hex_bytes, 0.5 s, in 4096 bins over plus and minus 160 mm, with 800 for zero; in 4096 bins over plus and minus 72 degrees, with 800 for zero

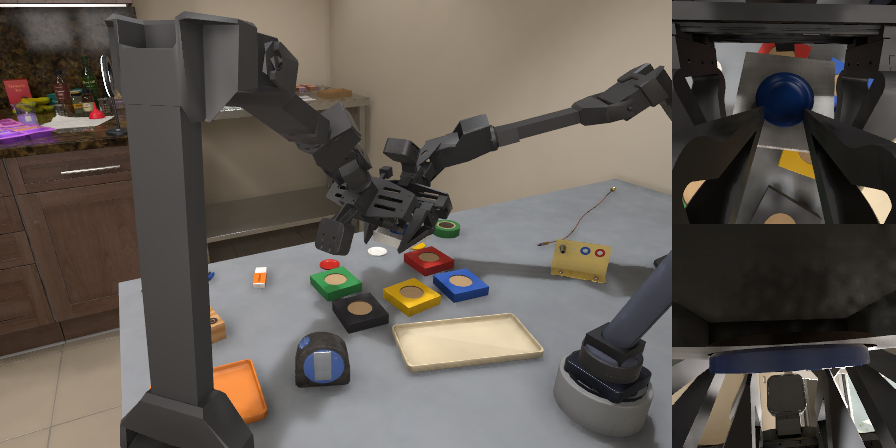R 74 328 677, -52 53 -67, 77 -5 -64, 65. L 91 313 696, 45 76 47, 74 -3 -67, 26. Camera 439, -1 40 92, 100 2 0

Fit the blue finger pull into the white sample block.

8048008018008008001C28058088147FC7F88049B7
